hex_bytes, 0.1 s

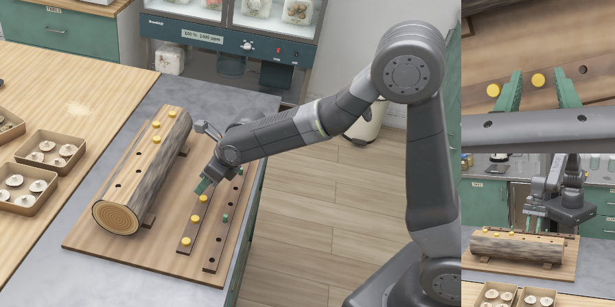R 1 756 787, -39 91 15, 37 0 93, 38. Camera 838, 6 64 77, 100 -9 0

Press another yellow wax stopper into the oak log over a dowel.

7DE7F68308098087EBA71
